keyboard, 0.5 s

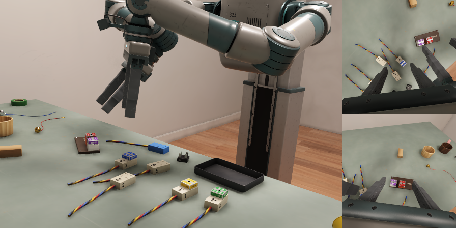R -179 242 1014, -61 76 -22, -34 0 94, 89. L -95 217 880, -10 99 -2, -21 0 98, 76. Camera 376, 1 25 97, 100 -5 0

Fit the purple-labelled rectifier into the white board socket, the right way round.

esc
